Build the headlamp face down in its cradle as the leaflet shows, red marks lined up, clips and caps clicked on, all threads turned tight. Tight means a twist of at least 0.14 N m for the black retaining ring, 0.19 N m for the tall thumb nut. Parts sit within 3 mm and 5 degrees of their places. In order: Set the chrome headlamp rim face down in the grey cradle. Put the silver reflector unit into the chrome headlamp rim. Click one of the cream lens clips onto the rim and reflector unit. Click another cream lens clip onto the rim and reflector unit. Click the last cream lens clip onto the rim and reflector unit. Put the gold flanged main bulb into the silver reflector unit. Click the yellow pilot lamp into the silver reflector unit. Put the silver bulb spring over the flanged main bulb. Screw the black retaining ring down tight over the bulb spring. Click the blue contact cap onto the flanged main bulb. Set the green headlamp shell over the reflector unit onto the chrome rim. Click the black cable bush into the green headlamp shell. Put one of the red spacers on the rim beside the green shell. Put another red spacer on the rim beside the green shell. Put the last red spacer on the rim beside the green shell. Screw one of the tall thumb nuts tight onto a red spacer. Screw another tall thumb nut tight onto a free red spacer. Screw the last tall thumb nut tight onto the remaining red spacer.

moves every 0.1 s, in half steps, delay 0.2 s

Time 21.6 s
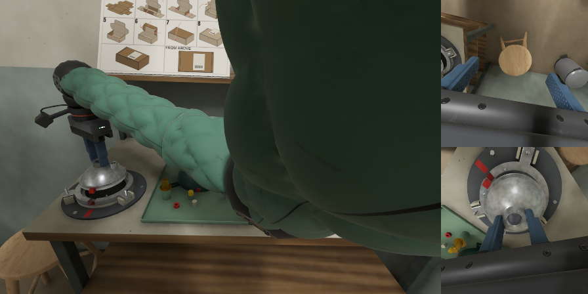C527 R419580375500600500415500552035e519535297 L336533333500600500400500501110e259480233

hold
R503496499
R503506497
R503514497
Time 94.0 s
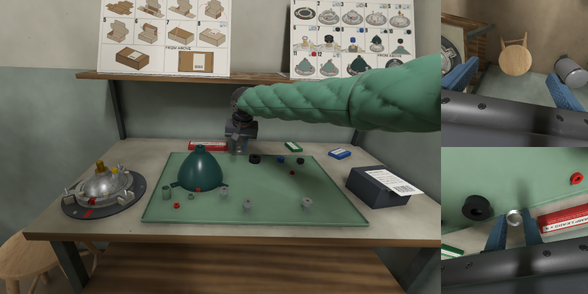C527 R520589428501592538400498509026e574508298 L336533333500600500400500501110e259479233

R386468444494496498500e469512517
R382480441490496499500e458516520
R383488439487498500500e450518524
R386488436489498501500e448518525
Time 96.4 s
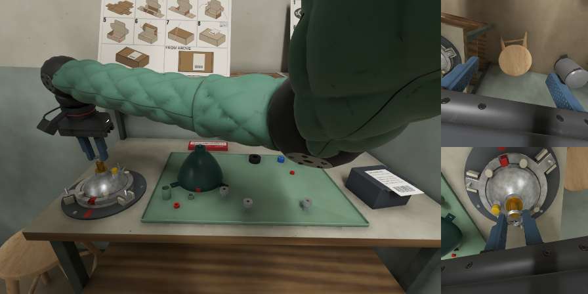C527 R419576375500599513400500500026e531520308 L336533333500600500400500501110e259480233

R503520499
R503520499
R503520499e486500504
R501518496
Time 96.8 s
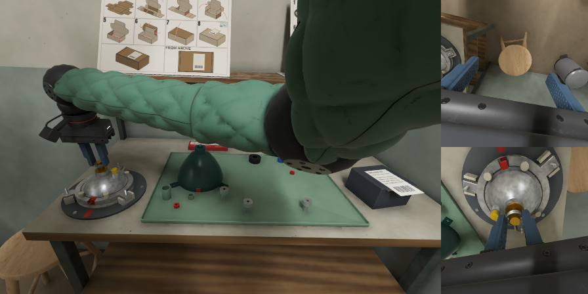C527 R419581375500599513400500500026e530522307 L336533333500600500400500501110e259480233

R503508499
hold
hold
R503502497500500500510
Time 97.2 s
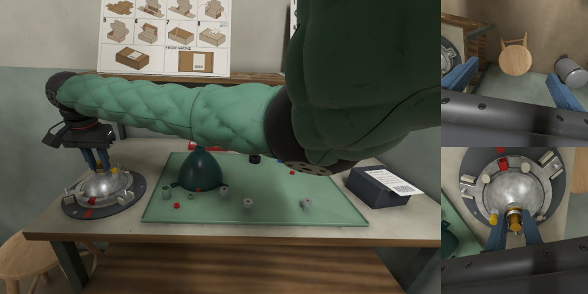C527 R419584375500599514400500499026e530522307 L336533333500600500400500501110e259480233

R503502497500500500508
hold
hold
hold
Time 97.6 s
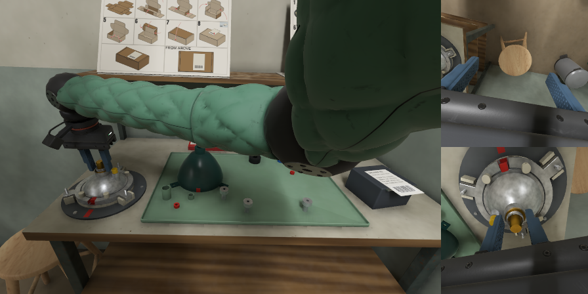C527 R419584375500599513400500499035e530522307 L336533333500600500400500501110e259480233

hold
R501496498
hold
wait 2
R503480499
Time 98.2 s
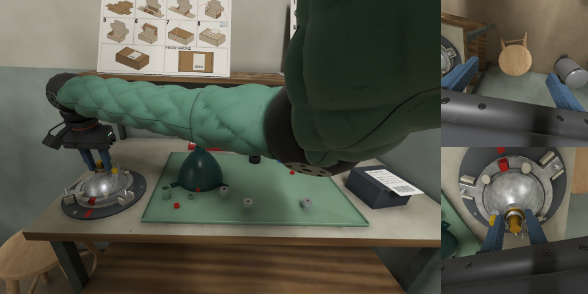C527 R419584375500599513400500499034e530522307 L336533333500600500400500501110e259480233

R506462500502498501500
R529442509506494500500
R557434520513490500500
R591448536519484500500e579464502
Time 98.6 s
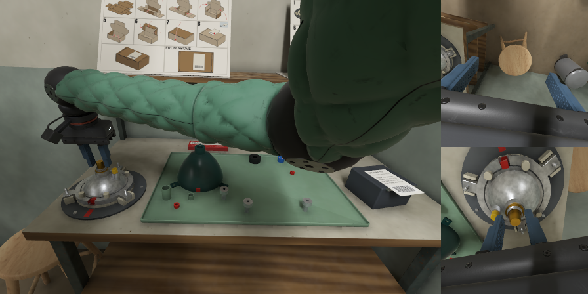C527 R419580375500599514400500498034e531521307 L336533333500600500400500501110e259480233

R611476542523480499524e593466492
R623486548526478498500e598466483
R621486547527476496500e595468478
R619488549527478496500e588468476
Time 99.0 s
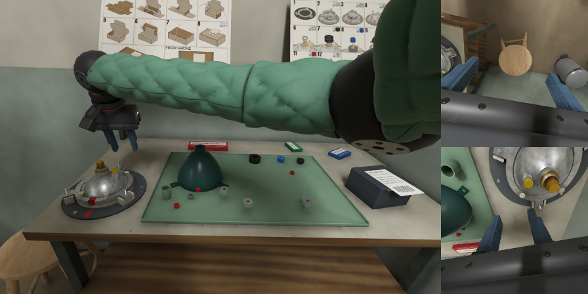C527 R439571383498596529401502486053e548515307 L336533333500600500400500501110e259480233

R619490549527478494500e587468471
R618488546527478494500e579468469
R623486548527478494500e581466465
R621486547525478493500e572466464
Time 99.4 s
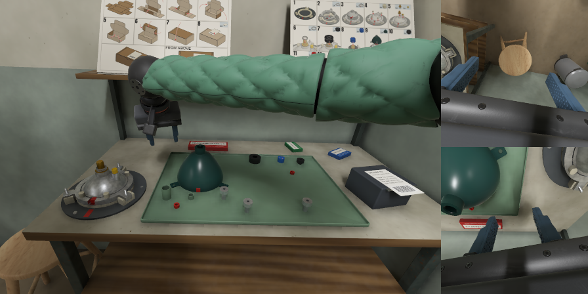C527 R463569394495589546405509471058e569508301 L336533333500600500400500501110e259479233

R623488548526480491500e566468465
R621488547526480491500e559468466
R618488546526480491500e555470467
R617486548526480490500e548470469
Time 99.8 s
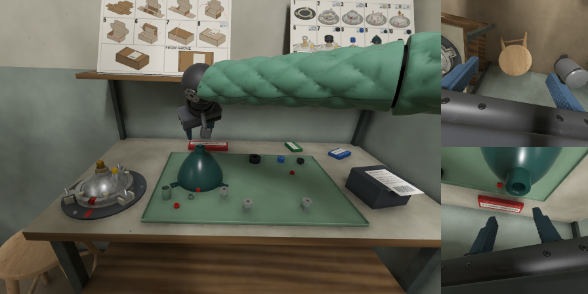C527 R489567405491579560411521460058e587500292 L336533333500600500400500501110e259479233

R618488546526480490500e543474472
R621488547527480488500e538474474
R619494547523482488500
R606512542507484490500
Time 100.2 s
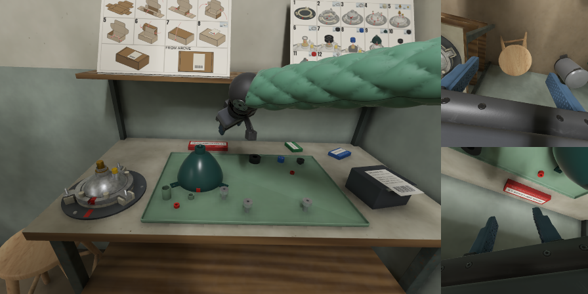C527 R513565416486567573420535452058e600493285 L336533333500600500400500501110e259479233

R588536533488486492500
R558556523472490495500
R536566514461496496500
R513572504454498498500e443486572
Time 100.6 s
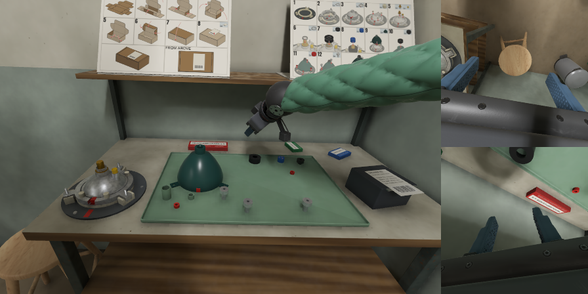C527 R534570424483568571429541443058e605485284 L336533333500600500400500501110e259479233

R505572497450500499500e432510568
R498568493452500499500
R497556495458500499500
R499538496472500502500
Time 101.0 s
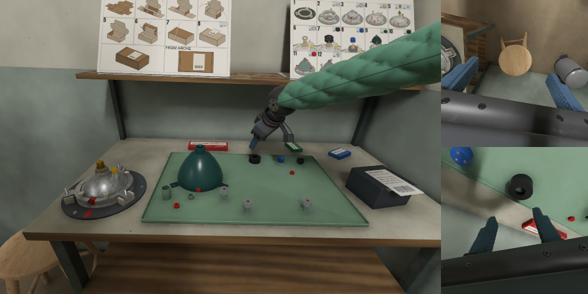C527 R537586426483587545430521432058e596480296 L336533334500600500400500501110e259479233

R499514496
hold
hold
hold
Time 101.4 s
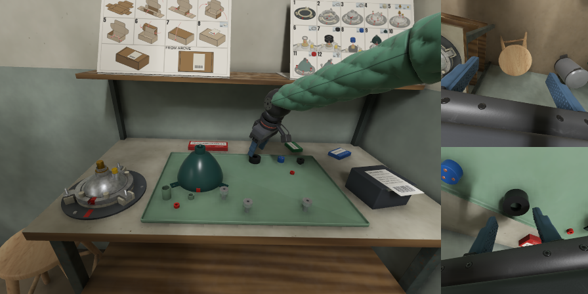C527 R537593426482594531430510429058e588483303 L336533334500600500400500501110e259479233

hold
hold
R498498499
hold
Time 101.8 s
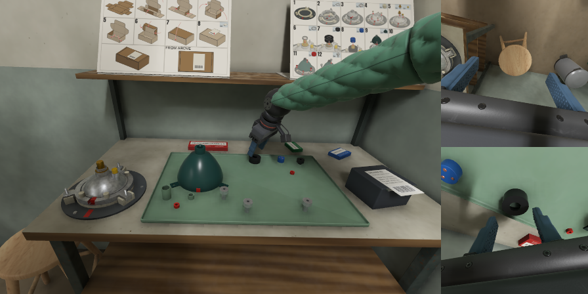C527 R536593426483594531430510429058e588483303 L336533333500600500400500501110e259479233

hold
hold
R506508494487500500500
R507522492477500499500
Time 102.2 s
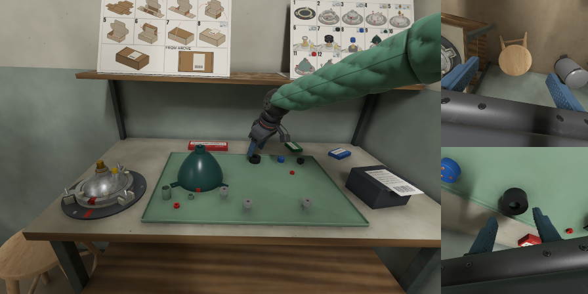C527 R536593426483594531430510429058e587483303 L336533333500600500400500501110e259479233

R504528493479500500500
R502528494485502500500
R504516495
R501502496498500499460
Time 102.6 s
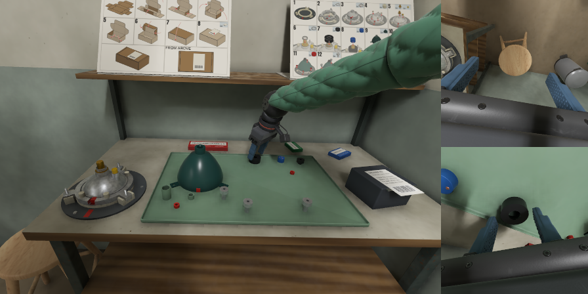C527 R537598425483597519430501429058e582485306 L336533333500600500400500501110e259479233

R505494497500500500460
R503494497502500501460
R503496499502500501460
R501498498500500500490
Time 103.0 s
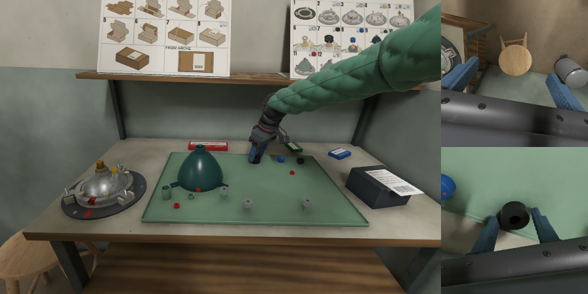C527 R537599425483597517429500429045e580487307 L336533333500600500400500501110e259479233

R498498499500500500490
R501498498500500500490
hold
hold
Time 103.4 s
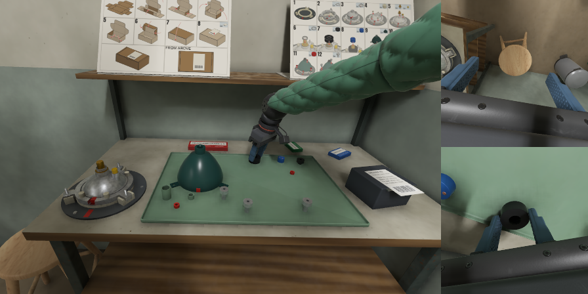C527 R537599425483597517429500429045e580487307 L336533333500600500400500501110e259479233

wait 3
R504470495519500500500e525484489
R505440491538500500500
R506414489551498499500
R500402487554498501500e573460448
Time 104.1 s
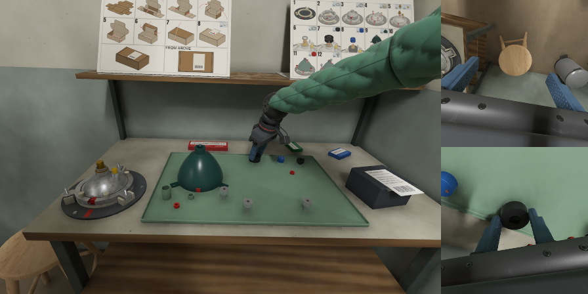C527 R538596425484595525429507430045e583485306 L336533334500600500400500501110e259479233

R492396485552496500500e562468451
R479396481552488496500
R462408475545478489500
R431428467528464479500
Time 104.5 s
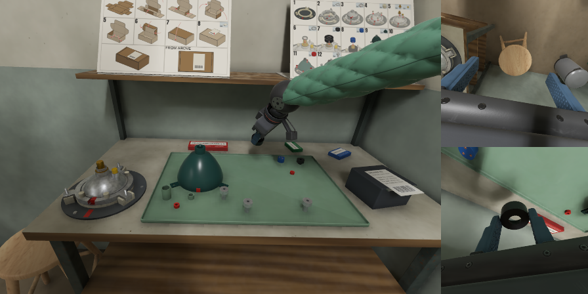C527 R536575422483579559431533435045e602475293 L336533333500600500400500501110e259479232

R400452459509448465500
R382478456491440457500e460434578
R379494453481436456500e441422599
R377500452477434459500e426422605
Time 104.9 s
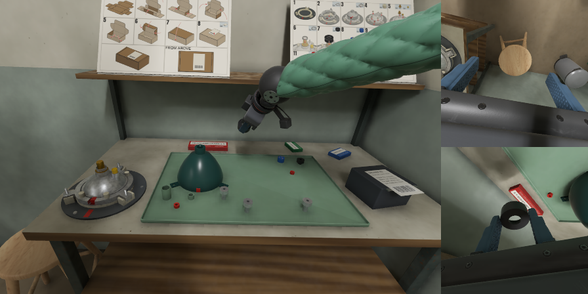C527 R520562415477573565461554426045e607472288 L336533333500600500400500501110e259479233

R379502451477432461500e414432603
R379500451476430463500e406444598
R378498448476428465500
R375498449476428469500
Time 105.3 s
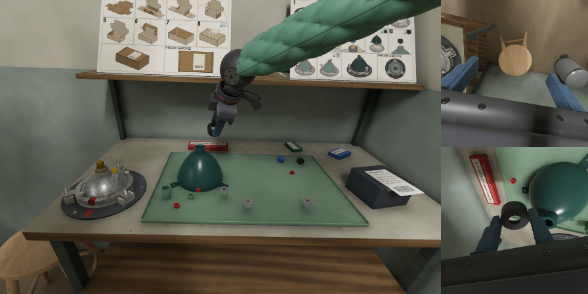C527 R495563405475587542515546413045e595457306 L336533334500600500400500501110e259479233

R379500451478428472500
R379500451476426476500e375494575
R379498453478426478500e369502569
R381498451479426481500e367510560
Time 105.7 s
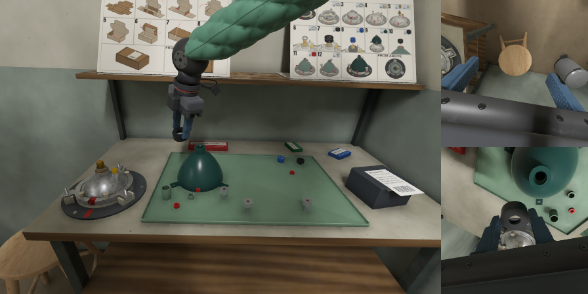C527 R469563395482597515567523429045e575450322 L336533333500600500400500501110e259479233

R384500450480426485500e368522550
R383500452478424489500e362526544
R387500453480426491500
R385506453479426493500
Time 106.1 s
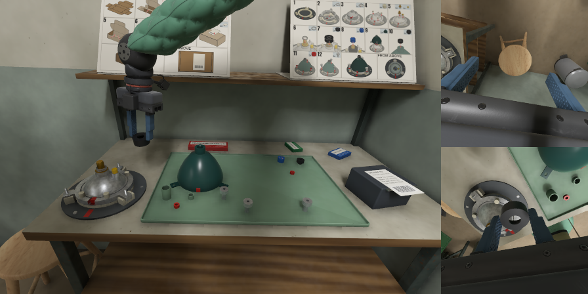C527 R443564385493599492596504473045e549449334 L336533333500600500400500501110e259479233

R400518459482434496500e369546517
R437536473490458499500e406546505
R475546488496482501500e442546498
R497532495
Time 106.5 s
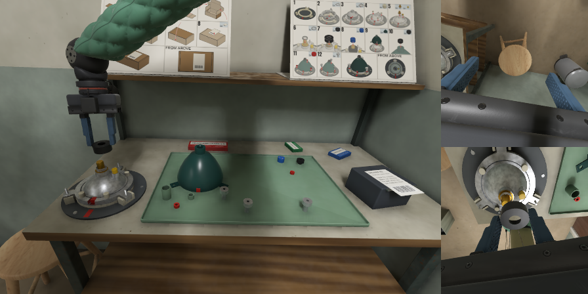C527 R421567376506597477598499522045e523455340 L336533333500600500400500501110e259479233

hold
R505496497502500501500
hold
R499500497
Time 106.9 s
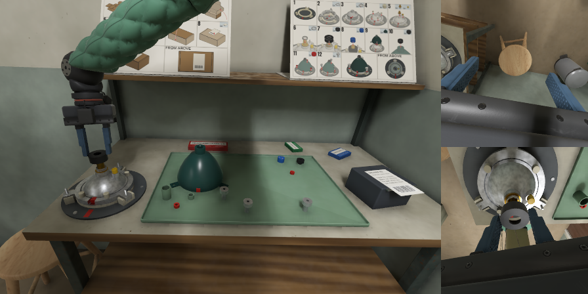C527 R419573375506597476597500526045e518460339 L336533333500600500400500501110e259480233

R498512499
R500522500
R502526501
R503526499
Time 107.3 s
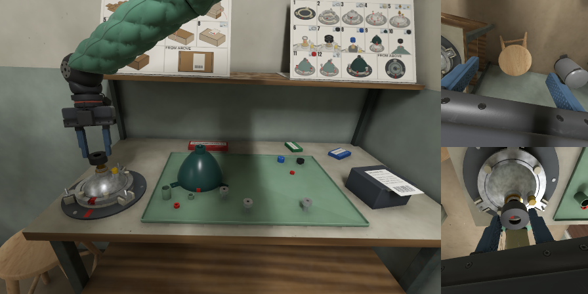C527 R419575375507597477596500526045e517461339 L336533333500600500400500501110e259479233

R503526497502500501500
R501524496
hold
hold
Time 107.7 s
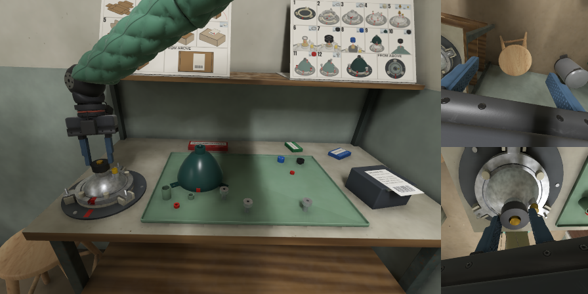C527 R419581375506597477596500526045e516465339 L336533333500600500400500501110e259479233

R503502497
hold
R503502497500506500500e484510499
R503502497500532500500e494508498
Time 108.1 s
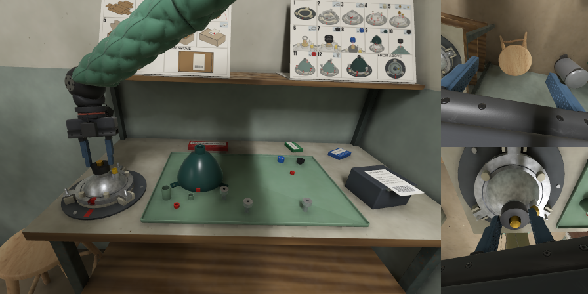C527 R419581375506597477596500526045e515466338 L336533333500600500400500501110e259479233

R503500497500558500500
R503500497500570500500
R505500497500564500510e514516494
R503500497500540500508
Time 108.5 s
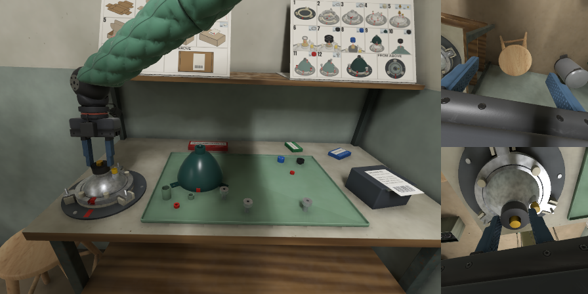C527 R419581375500597476600500499045e518466338 L336533333500600500400500501110e259480233

hold
hold
R503498499504494501500
R503498497515464499500
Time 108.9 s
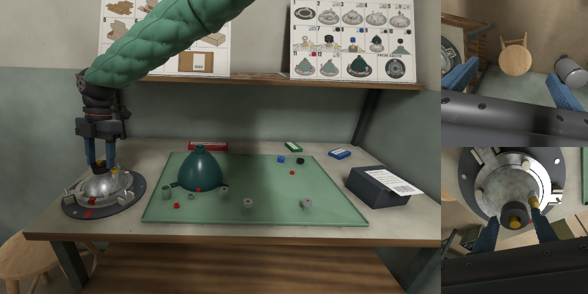C527 R419582375494597477597500475053e522467338 L336533333500600500400500501110e259479233

R504498495528436498500e467480510
R499496496534422500500
R501496496531428502460
R502498494518456502460
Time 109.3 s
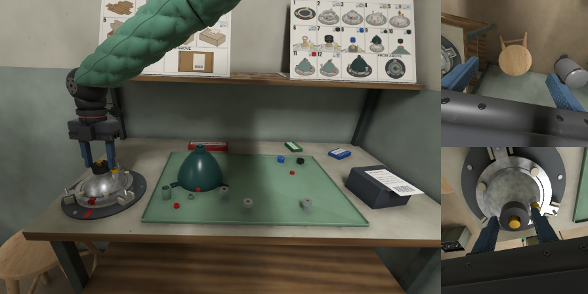C527 R419582375500599489600501506053e520464338 L336533333500600500400500501110e259479233

R503496499506484502460
R504498501500498500490
R503496499500500500490
R501496498502500501490
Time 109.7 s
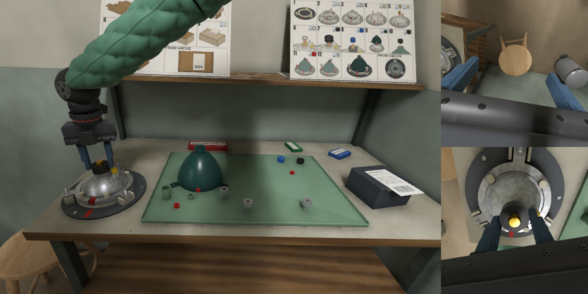C527 R419582375500600500594500533045e521460339 L336533333500600500400500501110e259479233

hold
hold
hold
hold
R503498499500546500500e483510501
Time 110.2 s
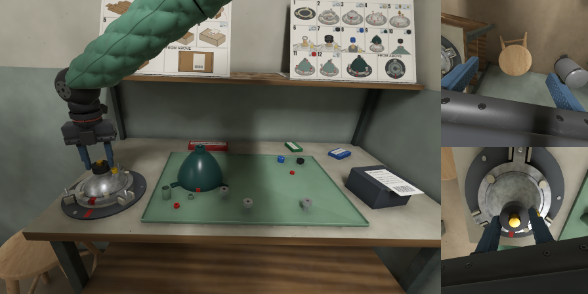C527 R419582375500600500594500533045e521460339 L336533333500600500400500501110e259479233

R503498499500590500500
R503498499500608500500e495520496
R503498499502608501500
R503498499500612500500e490522497
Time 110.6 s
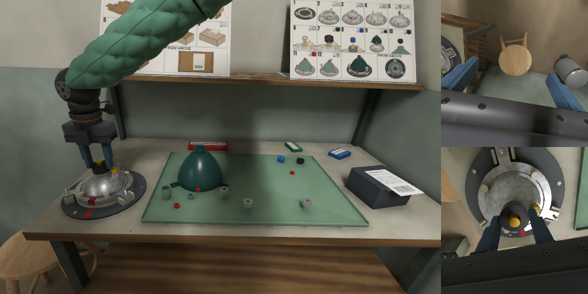C527 R419582375500600500600500492045e521460339 L336533333500600500400500501110e259479233

R503498499500610500500
R503498499500610500500e493522496
R503498497502612501500
R503498497500614500500e491526495
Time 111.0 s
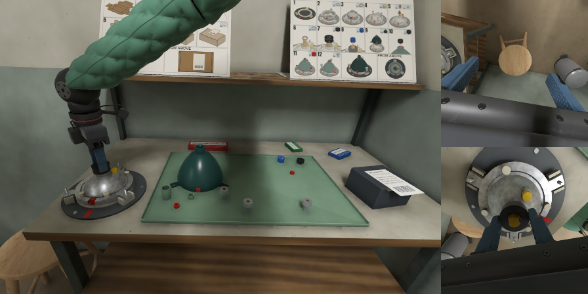C527 R419583375500600500564500423045e522463338 L336533333500600500400500501110e259480233

R503498497500614500500
R501498498502614501500e491524495
R501498498501618503500
R501498498501618503500e493524496
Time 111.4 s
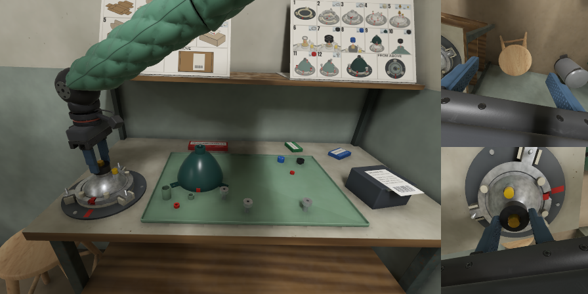C527 R419583375500600500488500401045e524466337 L336533333500600500400500501110e259479233

R503498497500616500500
R501498496500616500500e492526493
R501498496500618500500
R501498496499616502500e494530492
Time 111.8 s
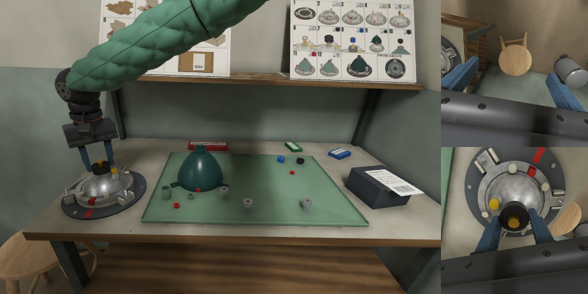C527 R419583375500600500417500444045e525469336 L336533333500600500400500501110e259479233

R501498498501616503500
R501498498500614500500e492532491
R501498498500616500500e492530491
R501498498501618503500
